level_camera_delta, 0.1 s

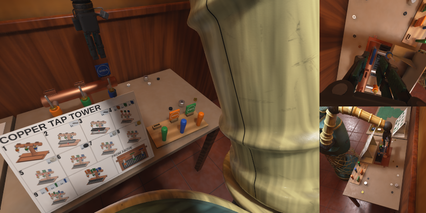R -260 255 592, 0 100 1, 51 1 -86, 30. Base. Camera 1322, 0 69 72, 100 0 0

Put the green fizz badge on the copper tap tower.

R500496501500500500500 B500500500
